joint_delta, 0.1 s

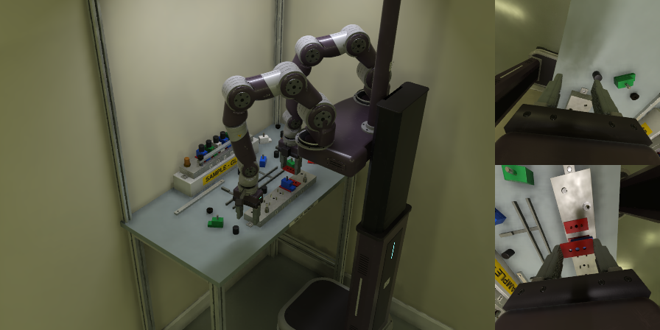R joints -49 35 52 90 -6 4 -34, 257 39 117, 0 -1 -100, -100 0 0, 57. L joints 55 39 47 107 -2 -14 -134, 197 379 110, 1 0 -100, 99 16 1, 56. Torso joints 932. Base. Camera -790 1575 1382, 53 -64 -56, -77 -64 0

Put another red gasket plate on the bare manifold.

R442566425451573554484490 L545522480461521536445500 T499 B500500500
